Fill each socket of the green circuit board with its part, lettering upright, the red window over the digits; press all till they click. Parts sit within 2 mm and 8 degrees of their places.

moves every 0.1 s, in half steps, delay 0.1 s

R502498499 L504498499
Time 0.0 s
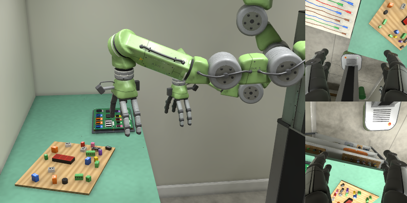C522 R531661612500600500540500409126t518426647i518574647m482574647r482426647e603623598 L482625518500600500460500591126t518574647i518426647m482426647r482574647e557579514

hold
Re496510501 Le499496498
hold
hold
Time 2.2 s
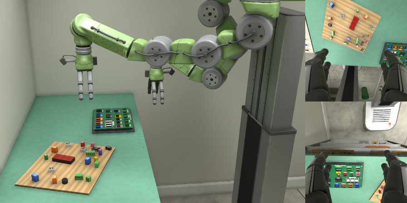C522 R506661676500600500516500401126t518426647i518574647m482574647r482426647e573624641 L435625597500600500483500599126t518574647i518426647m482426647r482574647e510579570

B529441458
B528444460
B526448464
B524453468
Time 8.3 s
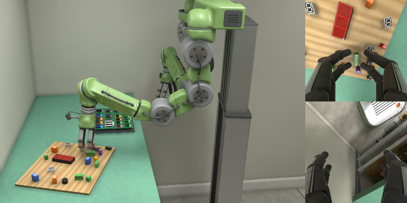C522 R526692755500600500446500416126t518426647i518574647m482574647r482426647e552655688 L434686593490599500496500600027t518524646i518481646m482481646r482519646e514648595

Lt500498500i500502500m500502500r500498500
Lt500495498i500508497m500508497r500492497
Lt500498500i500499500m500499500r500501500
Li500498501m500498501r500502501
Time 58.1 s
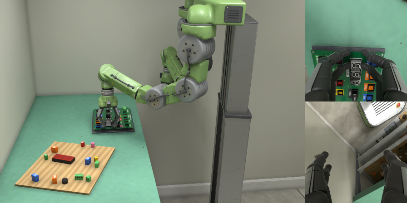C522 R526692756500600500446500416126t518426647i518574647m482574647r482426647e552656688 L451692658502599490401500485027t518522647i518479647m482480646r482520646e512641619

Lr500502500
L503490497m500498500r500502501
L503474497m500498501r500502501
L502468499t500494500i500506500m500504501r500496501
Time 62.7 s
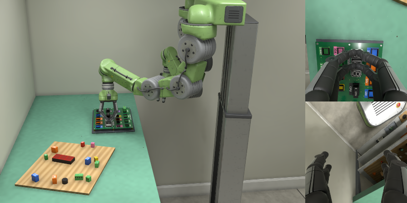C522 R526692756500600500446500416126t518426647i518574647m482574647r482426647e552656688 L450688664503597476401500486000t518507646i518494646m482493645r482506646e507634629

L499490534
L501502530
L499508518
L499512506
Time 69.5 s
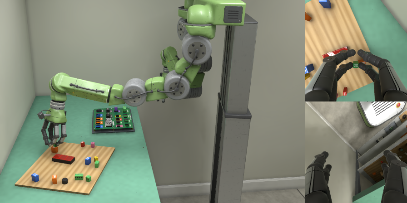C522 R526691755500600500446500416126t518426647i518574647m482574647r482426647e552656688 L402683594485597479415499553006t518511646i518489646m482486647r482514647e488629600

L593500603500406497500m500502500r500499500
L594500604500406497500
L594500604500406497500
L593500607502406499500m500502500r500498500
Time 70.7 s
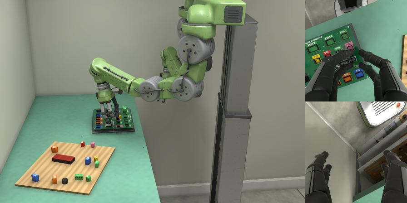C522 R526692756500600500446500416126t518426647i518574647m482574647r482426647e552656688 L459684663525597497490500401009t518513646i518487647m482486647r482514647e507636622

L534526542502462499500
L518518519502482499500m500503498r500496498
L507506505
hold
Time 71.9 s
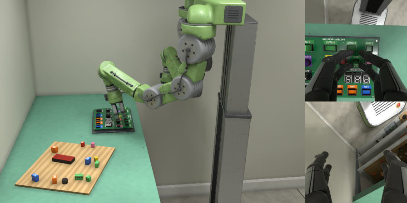C522 R526692756500600500446500416126t518426647i518574647m482574647r482426647e552656688 L465689672526597503513500401009t518513646i518487647m482486647r482513646e509642623

L502506499m500505499e502498499
L502506499t500502500i500498500m500502499r500499499e502498499
Le502498499
Lt500504500i500496500m500499499r500502499
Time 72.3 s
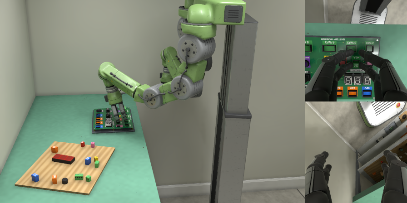C522 R526692756500600500446500416126t518426647i518574647m482574647r482426647e552656688 L465690672526597503513500401011t518514646i518486647m482487647r482514646e509642623

L503500497m500498499
Lm500498499r500502500
Lm500497500
L502482499t500505500i500494500m500493501r500507501
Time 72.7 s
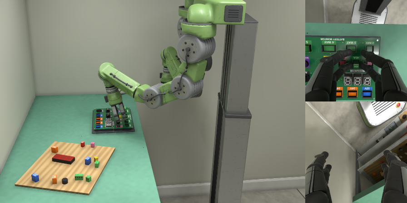C522 R526692756500600500446500416126t518426647i518574647m482574647r482426647e552656688 L465690672526597503513500401018t518517646i518483647m482485645r482516646e509642623

L500452497501500502500t500506500i500494500m500492501r500507501
L495440471502504506500
L487452423498512514500r500503500
L481474384498516517500t500501500
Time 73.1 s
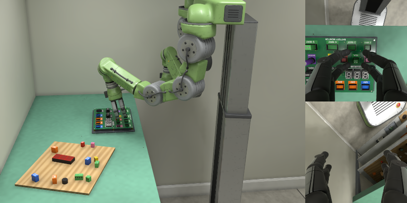C522 R526692756500600500446500416126t518426647i518574647m482574647r482426647e552656688 L464682668523597503511501401029t518523646i518477647m482477646r482522647e511637620

L475488366498520517500
L471498362499520511500
L468502361499522508500
L468502361498522507500
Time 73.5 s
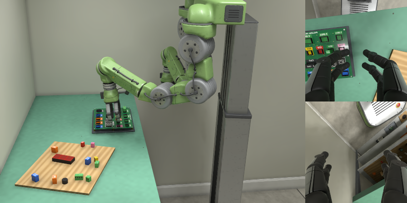C522 R526691755500600500446500416126t518426647i518574647m482574647r482426647e552656688 L459679645513599501499501400030t518523646i518477647m482477646r482523646e517636610

L468502361497522503500
L470500360497520500500
L468500361497520497500
L468500361497520493500
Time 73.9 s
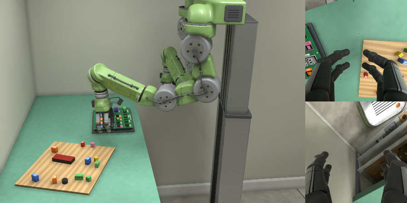C522 R526692756500600500446500416126t518426647i518574647m482574647r482426647e552656688 L451680613511599499482501402030t518523646i518477647m482477646r482523646e518634599

L466500361494522489500
L468506367493520488500
L469516379493518485500
L476530406494514487500
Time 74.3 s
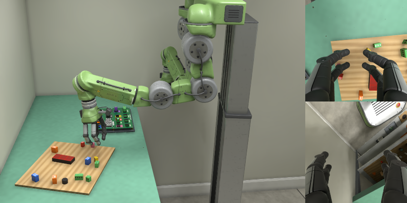C522 R526691755500600500446500416126t518426647i518574647m482574647r482426647e552656688 L445681585519598495469501405030t518523646i518477647m482477646r482523646e508628592

L487540446494510492500
L497538480
Le496468498
Le497460500
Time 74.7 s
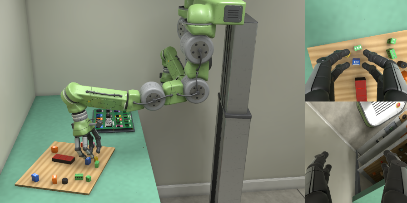C522 R526691755500600500446500416126t518426647i518574647m482574647r482426647e552656688 L442687575524597491463500407030t518523646i518477647m482477646r482523646e504630590

L502498499500500500500
L502500499
hold
L500504500
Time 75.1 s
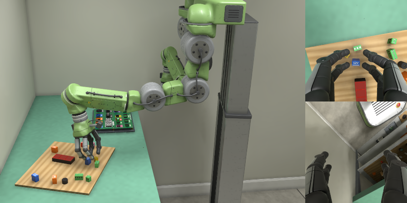C522 R526691755500600500446500416126t518426647i518574647m482574647r482426647e552656688 L442688575524597491463500407030t518523646i518477647m482477646r482523646e504630590

L500512500500502500500
L502518499t500499500i500503499m500502500r500498500
L503520500t500495499i500508498m500507498r500493498
L502516499t500496500i500505500m500504500r500496500
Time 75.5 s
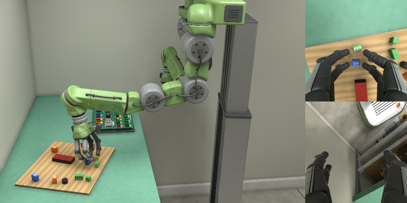C522 R526691755500600500446500416126t518426647i518574647m482574647r482426647e552656688 L442690575524597491463500407029t518523646i518477647m482477646r482523646e504631590

L502512499t500496501m500504501r500496501
L502506499t500499500i500501500m500502500r500498500
Lt500496498i500507497m500507497r500493497
Lt500499500i500500501m500501500r500499500
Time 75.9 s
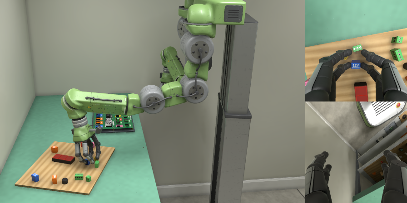C522 R526691755500600500446500416126t518426647i518574647m482574647r482426647e552656688 L442693575524597491463500407020t518519647i518482646m482481647r482518647e504633590

Li500498501m500501501
L501486502500502500500
L503464503m500502500
L500450523500516500500
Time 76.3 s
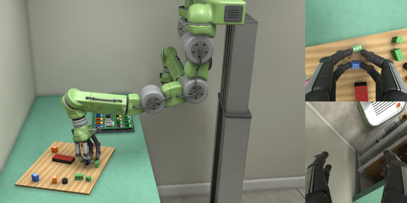C522 R526691755500600500446500416126t518426647i518574647m482574647r482426647e552656688 L442692575524597490462500407018t518518647i518483647m482481647r482519647e504633590

L498450558500540500500r500498500
L494462592500562500500m500502499
L491480610500574500500m500503499
L490492618500580500500r500497499
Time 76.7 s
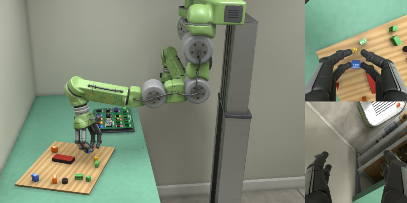C522 R526691755500600500446500416126t518426647i518574647m482574647r482426647e552656688 L441682588519597483435500424019t518518647i518482647m482482647r482519647e506627598

L488498620500582500500
L488500620500582500500
L487500621503580500500r500497499
L488498622503580500500
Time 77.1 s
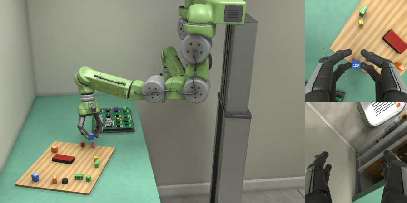C522 R526692755500600500446500416126t518426647i518574647m482574647r482426647e552656688 L438682610509596475406500466019t518518647i518482647m482482647r482518647e507627606

L488498625503580500500
L488498625501582502500m500503499r500497499
L487498628501582502500r500496499e494488551
L487498628503580500500e493484552
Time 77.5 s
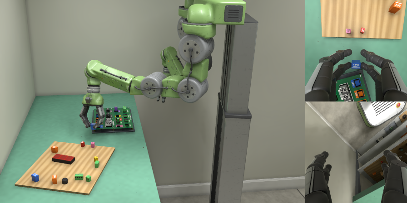C522 R526692755500600500446500416126t518426647i518574647m482574647r482426647e552656688 L434682636494596474403500524019t518518647i518482647m482482647r482518647e506626616

L487498628503580500500
L490498628503582500500
L490498631503582500500m500504499
L490502626504578502500r500496498
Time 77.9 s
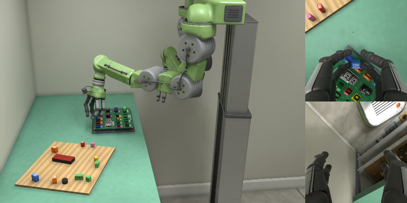C522 R526692756500600500446500416126t518426647i518574647m482574647r482426647e552656688 L431682664481596481433501574019t518518647i518482647m482482647r482518647e504623628

L492506614504572502500
L493514590503558500500
L496522559503538500500
L498522530503520500500r500496499
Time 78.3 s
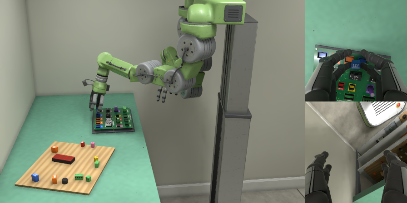C522 R526692756500600500446500416126t518426647i518574647m482574647r482426647e552656688 L429685690475597494481501598019t518518647i518482647m482482647r482518646e500618640

hold
L499502498
Lm500505498
hold
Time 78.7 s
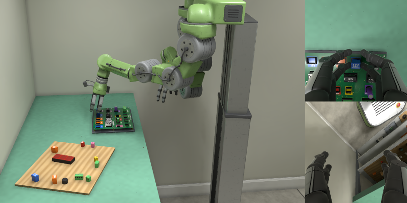C522 R526692756500600500446500416126t518426647i518574647m482574647r482426647e552656688 L429687693475597496486501599019t518518647i518482647m482482647r482518646e499619641

L500496497501500502500
hold
L502500496
L502506496
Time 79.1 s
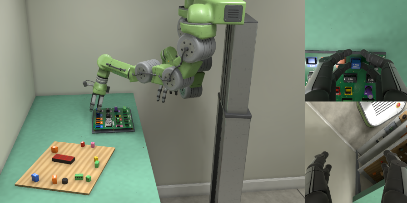C522 R526692756500600500446500416126t518426647i518574647m482574647r482426647e552656688 L429687693474597497486500599019t518518647i518482647m482482646r482518646e500619641

L502510496r500495499
L500508497
L502506499t500502500i500498500m500502499r500498499
hold
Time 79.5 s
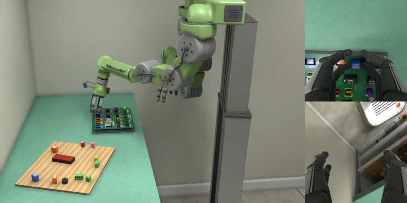C522 R526692756500600500446500416126t518426647i518574647m482574647r482426647e552656688 L428689692474597497486500599019t518518647i518482647m482482646r482518647e499620641

Lt500504500i500496500m500499499r500501499
Lm500498500r500501500
Lm500498500r500502500
Lm500498500r500502500
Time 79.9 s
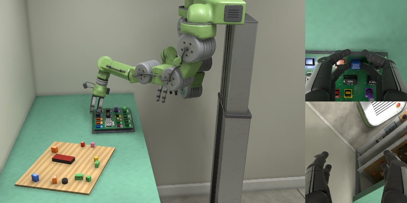C522 R526692756500600500446500416126t518426647i518574647m482574647r482426647e552656688 L429689693474597497486500599026t518521647i518479647m482481646r482519646e500620641

L502484496t500505500i500495500m500493500r500507500
L502458496t500509500i500491500m500490500r500510500
L497444477502504499500
L492450439501508494500t500504500
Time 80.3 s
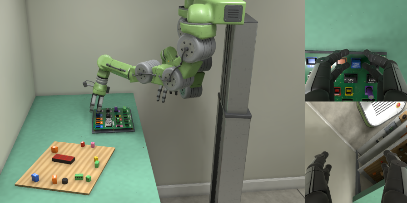C522 R526692756500600500446500416126t518426647i518574647m482574647r482426647e552656688 L429686692474597497486500599036t518527647i518474647m482475646r482525646e500619640

L488468402499510493500
L483484383499510493500e507506433
L482498376501512492500
L482500376500514490500
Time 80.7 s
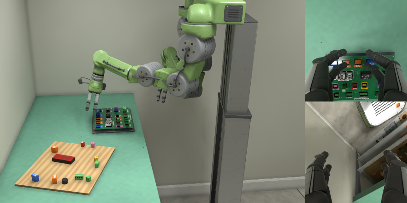C522 R526692755500600500446499416126t518426647i518574647m482574647r482426647e552656688 L426678676478597499493500600045t518530647i518469647m482470646r482530646e501620629

L484502374498514491500
L482500376498512491500
L484502374498512491500
L482500376498512491500
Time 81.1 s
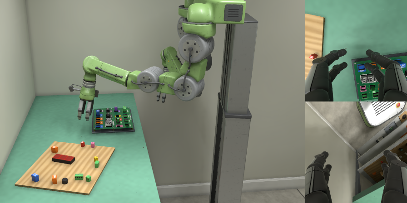C522 R526692756500600500446500416126t518426647i518574647m482574647r482426647e552655688 L422679647484599501504499600045t518530647i518469647m482470646r482530646e502621613

L482502376498512491500
L482500376498512491500
L484500374498514491500
L484498374497514493500
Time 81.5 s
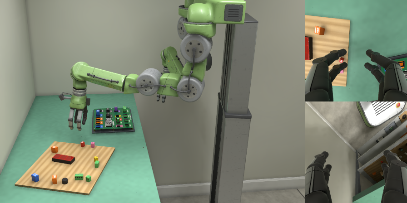C522 R526692755500600500446500416126t518426647i518574647m482574647r482426647e552655688 L419679621491600502513499599045t518530647i518469647m482470646r482530646e499619603

L482500376497512493500e472502456
L484502377497512493500e467502455
L483512383497512493500e467496455
L486526396498512494500e467504459
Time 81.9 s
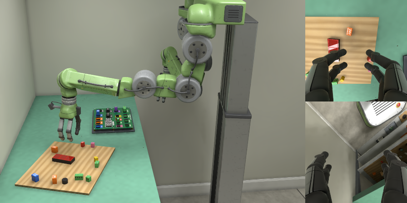C522 R526692755500600500446500416126t518426647i518574647m482574647r482426647e552656688 L415680598496600501521500598045t518530647i518469647m482470646r482530646e495619596

Re498500501 L493540424499508496500e476516470
Re500498500 L496542457499504498500e486520483
L499532483
hold
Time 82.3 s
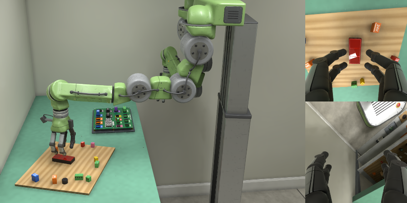C522 R526691755500600500446500416126t518426647i518574647m482574647r482426647e552656688 L413687582500600501527499596045t518530647i518469647m482470646r482530646e490621589

L503502503498500501500
hold
hold
L502498499
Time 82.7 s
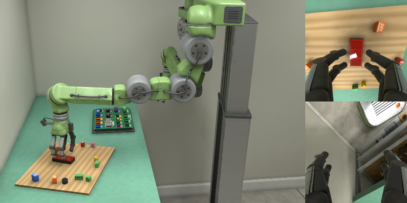C522 R526691755500600500446500416126t518426647i518574647m482574647r482426647e552656688 L413689582500600500527500596045t518530647i518469647m482470646r482530646e490622589

hold
hold
L502496499
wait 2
L503500500
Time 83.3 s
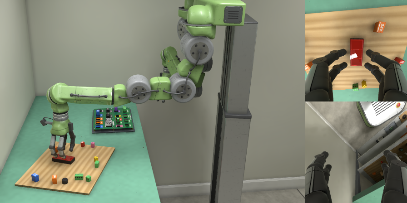C522 R526691755500600500446500416126t518426647i518574647m482574647r482426647e552656688 L413689581500600500527500596045t518530647i518469647m482470646r482530646e490622589

L503502500
L503512500
L504522502t500498500i500503500m500502500r500498500
L503530500t500496499i500505499m500504499r500496499
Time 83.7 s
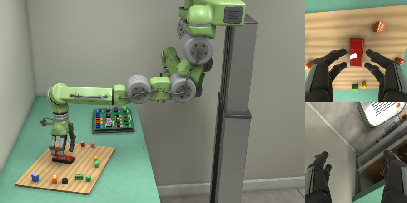C522 R526691755500600500446500416126t518426647i518574647m482574647r482426647e552656688 L413691581500600500527500596045t518530647i518469647m482470646r482530646e490623589

L503530500t500498500i500502500m500501500r500498500
L502522499t500496500i500504500m500504501r500496501
L503510500t500499500i500502500m500501500r500499500
Lt500495499i500508499m500507499r500493499
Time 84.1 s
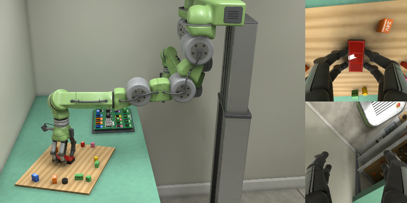C522 R526691755500600500446500416126t518426647i518574647m482574647r482426647e552656688 L413696582500600500527500596038t518527647i518473646m482472646r482527646e490625589

Lt500499500i500501500m500501500r500499500
Lt500496499i500505499m500505499r500494499
L501494502t500493498i500510497m500510497r500489497
L504474505500498500500t500491497i500513496m500513496r500487496
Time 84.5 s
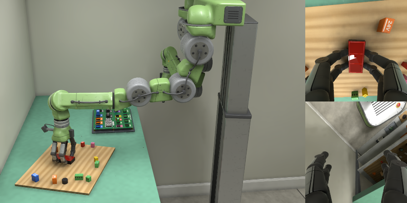C522 R526691755500600500446500416126t518426647i518574647m482574647r482426647e552656688 L414696582500600500527500596033t518525646i518475646m482475646r482524646e490625590

L508452514500490500500
L519440543500472500500t500492498m500512497
L534444575500452500500
L546462602499434498500
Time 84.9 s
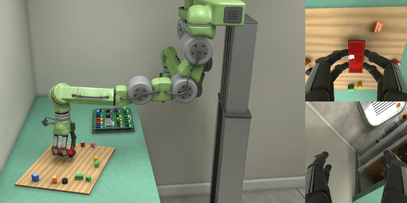C522 R526691755500600500446500416126t518426647i518574647m482574647r482426647e552656688 L416687588499600500514500599032t518524646i518476646m482476646r482524646e495624593

L550484616500424497500
L552496622502420499500
L551500621502420499500
L552500620502420499500
